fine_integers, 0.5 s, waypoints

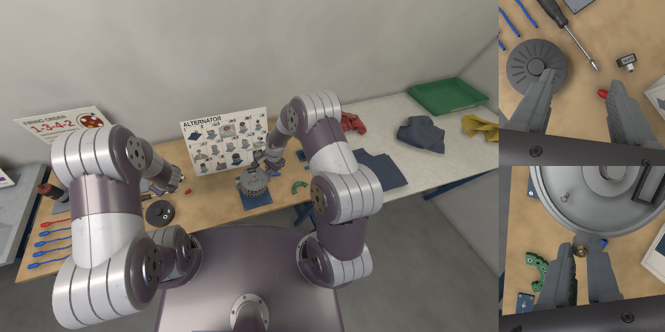R 435 -95 158, 0 0 -100, 73 68 1, 16. L 334 344 221, 28 47 -84, 86 -51 -1, 52. Base. Head 0 58. Camera 12 1 882, 53 0 -85, 0 -100 0
43536,-9489,15801,12551,28767,75,1598,33356,34448,22107,-24039,-13566,-7135,5235,0,0,0,-8,10112

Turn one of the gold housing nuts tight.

43490,-9484,15826,-5415,30913,94,1598,33304,34460,22115,-24023,-13559,-7164,5235,-4,11,0,-11,10112
